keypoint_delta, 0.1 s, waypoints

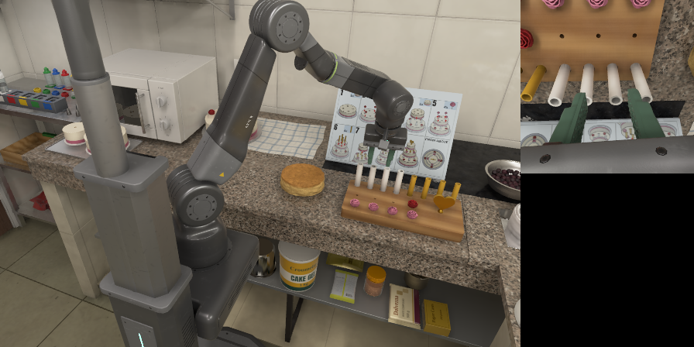R 353 586 975, 6 96 26, -96 -1 27, 42. Base. Camera 743, 0 54 84, 100 1 0

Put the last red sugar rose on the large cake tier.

R547500461505499495507501501 B501500500
